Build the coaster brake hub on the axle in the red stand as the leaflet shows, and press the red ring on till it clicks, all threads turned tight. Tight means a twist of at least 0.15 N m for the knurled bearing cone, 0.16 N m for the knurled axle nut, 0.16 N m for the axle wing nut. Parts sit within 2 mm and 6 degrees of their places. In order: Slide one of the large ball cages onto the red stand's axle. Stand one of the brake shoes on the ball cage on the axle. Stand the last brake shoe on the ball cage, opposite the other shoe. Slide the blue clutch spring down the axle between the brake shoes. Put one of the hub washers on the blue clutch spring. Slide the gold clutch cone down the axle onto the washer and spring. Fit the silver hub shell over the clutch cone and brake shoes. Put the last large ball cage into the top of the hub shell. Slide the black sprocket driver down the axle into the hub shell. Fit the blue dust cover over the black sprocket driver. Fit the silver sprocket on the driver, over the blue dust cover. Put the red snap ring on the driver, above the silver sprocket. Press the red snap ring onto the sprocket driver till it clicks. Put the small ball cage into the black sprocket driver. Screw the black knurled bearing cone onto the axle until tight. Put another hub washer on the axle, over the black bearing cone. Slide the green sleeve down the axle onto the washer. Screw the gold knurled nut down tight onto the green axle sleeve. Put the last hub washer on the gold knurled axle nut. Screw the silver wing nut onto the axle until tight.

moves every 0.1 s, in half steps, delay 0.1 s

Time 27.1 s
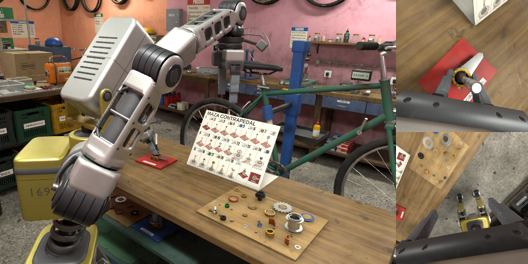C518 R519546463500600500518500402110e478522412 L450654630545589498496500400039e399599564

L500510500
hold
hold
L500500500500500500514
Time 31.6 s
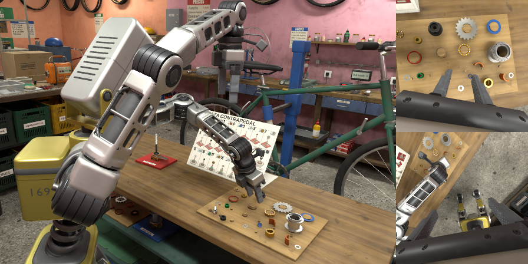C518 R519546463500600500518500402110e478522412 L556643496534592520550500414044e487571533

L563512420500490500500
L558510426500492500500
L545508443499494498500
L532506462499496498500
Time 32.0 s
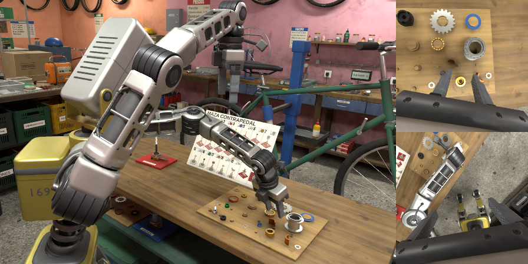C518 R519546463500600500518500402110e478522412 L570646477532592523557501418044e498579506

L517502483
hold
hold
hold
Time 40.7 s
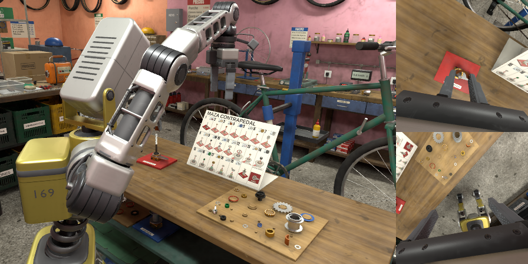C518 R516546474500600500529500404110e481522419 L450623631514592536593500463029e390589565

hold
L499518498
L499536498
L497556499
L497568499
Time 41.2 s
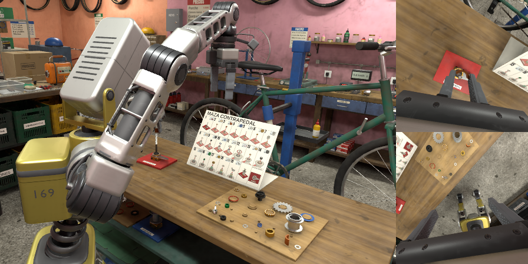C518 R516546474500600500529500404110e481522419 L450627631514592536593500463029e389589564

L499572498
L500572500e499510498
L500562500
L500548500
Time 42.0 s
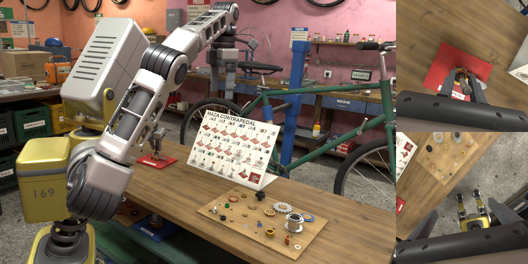C518 R516546474500600500529500404110e481522419 L450650631514592536593500463029e388590564

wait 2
L500502500
hold
L498502501
hold
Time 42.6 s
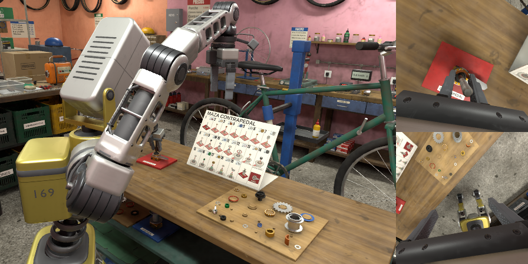C518 R516546474500600500529500404110e481522419 L450651631515592536593500463029e388590564

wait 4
L500504500
L500508500
L500510500
L500510500
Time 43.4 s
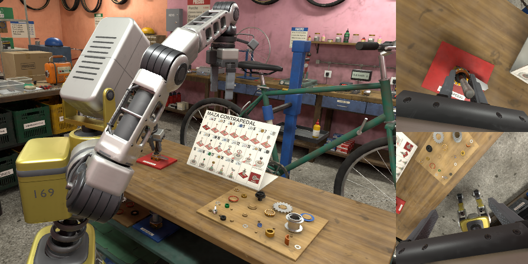C518 R516546474500600500529500404110e481522419 L450652631515592536593500463029e388590564

Le501492502
hold
hold
hold
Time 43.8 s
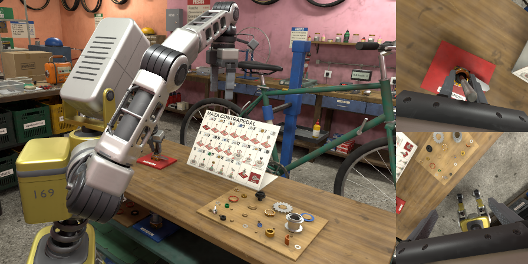C518 R516546474500600500529500404110e481522419 L450653631514592536593500463029e388589564

L502500499500500500510
hold
L500500500
hold
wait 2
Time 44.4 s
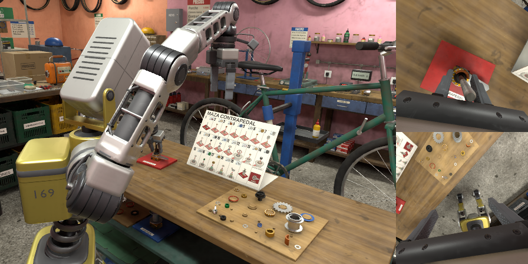C518 R516546474500600500529500404110e481522419 L450653631514592536593500463039e389589564

L500478500
L500452500
L500426500
L501408497
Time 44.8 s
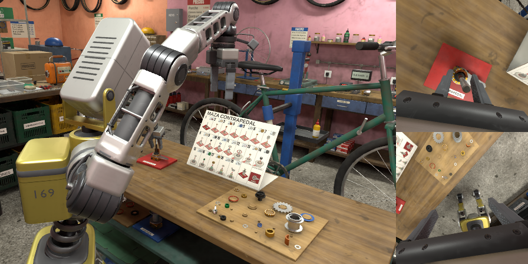C518 R516546474500600500529500404110e481522419 L450644631515592536593500463039e387589564

L509402488500504500500
L523408476498506501504
L544440452499512503500
L562476431498518501500e511502503
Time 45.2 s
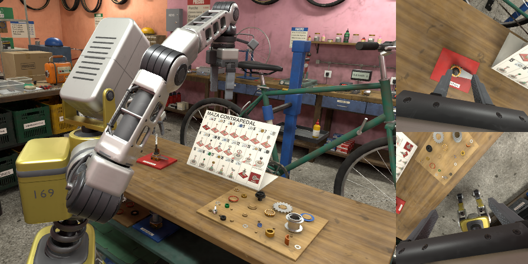C518 R516546474500600500529500404110e481522419 L453626627516592535592500460043e388588564

L571500421498520501500
L572510420498522501500
L571518419497522502500
L571516419497522502500
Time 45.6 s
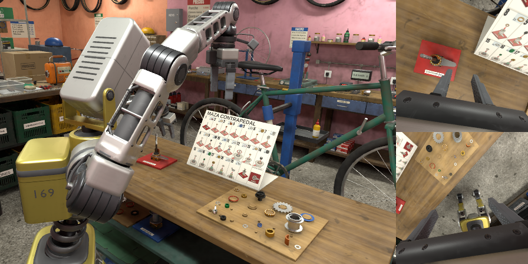C518 R516546474500600500529500404110e481522419 L468626610520593532584500446043e391587565

L571514419498520501500
L570514417497520499500
L570514417498522501500
L571514419498522501500
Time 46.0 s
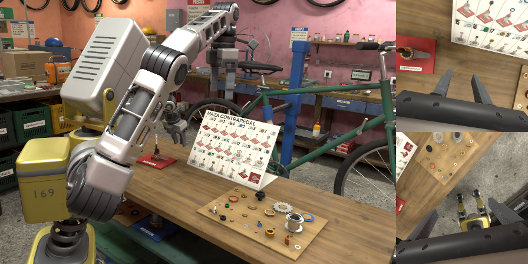C518 R516546474500600500529500404110e481522419 L484629592524593527575500434043e398583568

L570514420498520501500
L570514420498520501500e565470505
L571514419498522501500
L572512420498522501500
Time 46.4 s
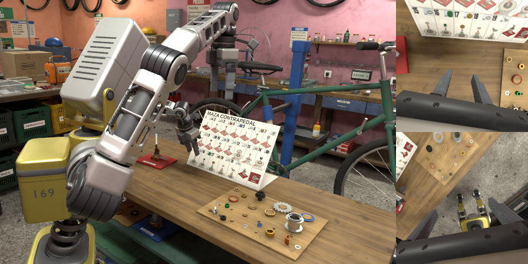C518 R516546474500600500529500404110e481522419 L499632574526594523564501423043e411578570

L570514420497522502500
L570514420498520501500
L569514418498520501500
L570514417498522501500e584484478
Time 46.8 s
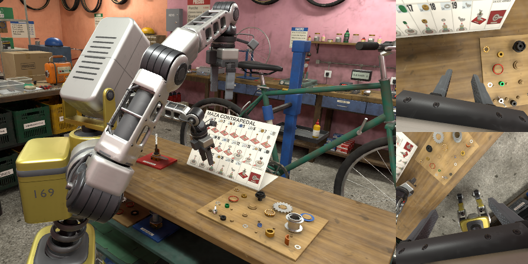C518 R516546474500600500529500404110e481522419 L515636557528595517550501414043e429573569

L571514419498522501500e583484472
L570512420498520501500
L570512420498520501500
L569514418498522501500
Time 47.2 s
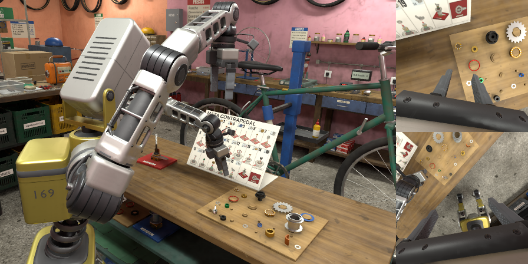C518 R516546474500600500529500404110e481522419 L530638539529595511536500407043e448571563

L570514420500522500500
L570514420500522500500
L570514420499520503500
L569514418499520503500
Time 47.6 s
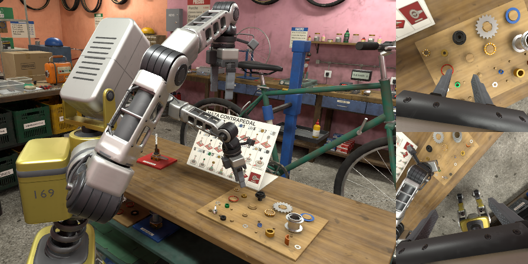C518 R516546474500600500529500404110e481522419 L545642521529595506520500402043e465573552

L569512418500522500500
L568512421500522500500
L567514423500520500500
L562512426500518500500
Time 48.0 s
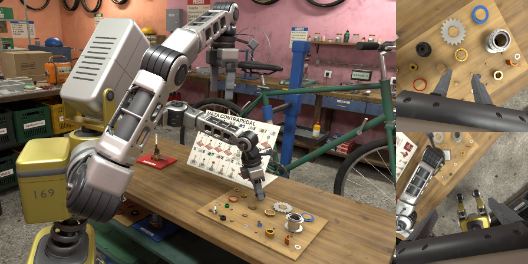C518 R516546474500600500529500404110e481522419 L562645501528596501503500400043e483579531

L548510443500514500500
L534506463500510500500
L516504484500506500500
L504500495
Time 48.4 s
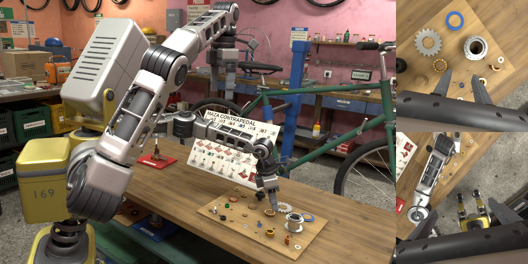C518 R516546474500600500529500404110e481522419 L570647492527596498495500400043e488583519

hold
hold
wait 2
B500500495
B500500481
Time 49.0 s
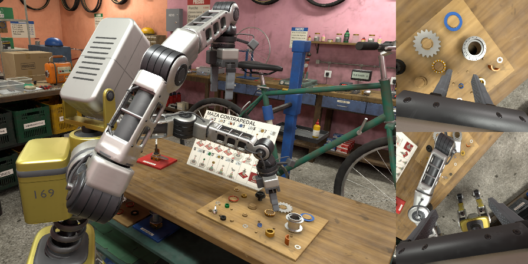C518 R516546474500600500529500404110e481522419 L570647492527596498494500400043e489583518

L501500497 B500500463
B500500452
R501500497 L502500496 B500500453
B500500465
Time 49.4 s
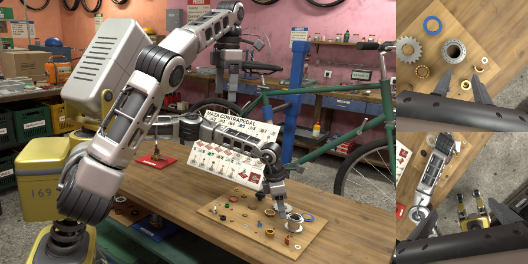C518 R519546465500600500519500402110e478522414 L574647477527596496485500401043e496583512

B500500483
R500500503 L499500506
hold
hold
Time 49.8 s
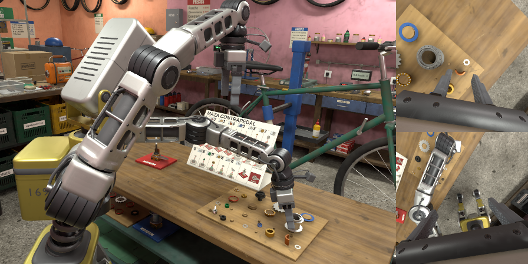C518 R520546458500600500513500401110e477522410 L577647467527596494478500402043e500583506

hold
L500516500
L498532501
L498536501
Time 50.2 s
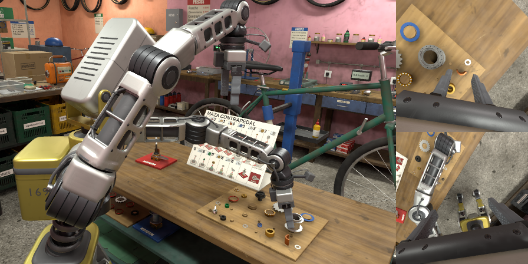C518 R520546459500600500513500401110e477522410 L577648468527596494479500402043e500583507

L500530500
L500518500
hold
L500500500
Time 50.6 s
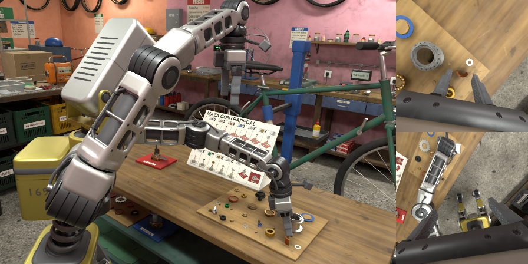C518 R520546459500600500513500401110e477522410 L576654468527596494479500402043e500587506

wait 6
L498516497
L496532495
L498540497
L500536500
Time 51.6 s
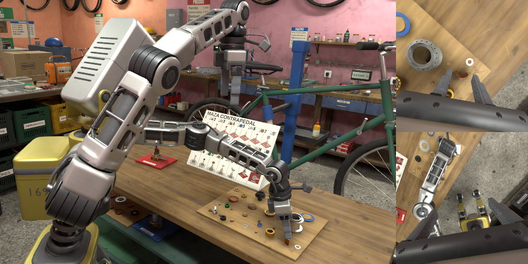C518 R520546459500600500513500401110e477522410 L576658467527596494479500402043e500589505

L500526500502498499500
L500516500
hold
hold
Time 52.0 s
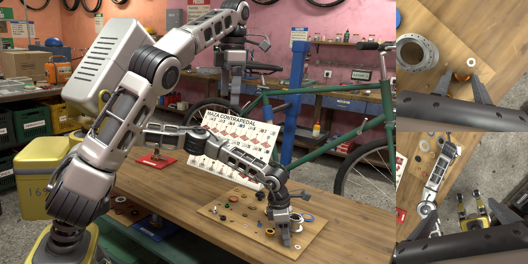C518 R520546459500600500513500401110e477522410 L576664467527596495480500402043e500592504

L500500500500500500460
L500500500500500500460
L500500500500500500468
hold
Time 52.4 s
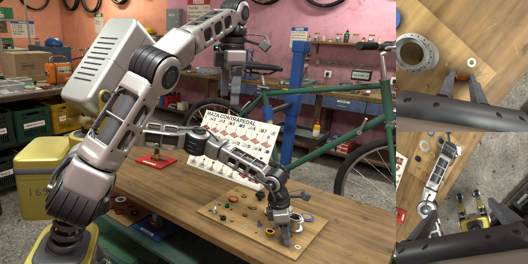C518 R520546459500600500513500401110e477522410 L576664467527596495480501402030e500592504

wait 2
L500478500
L498452501
L498424501
L497408505498500501500
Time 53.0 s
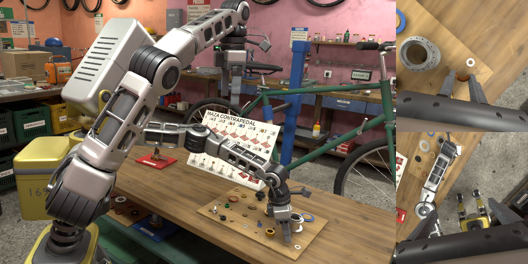C518 R520546459500600500513500401110e477522410 L576659467527596495479501402030e500589505

L492398512498498501500
L483400524500496500500
L471410541500492500500
L461424557500488500500
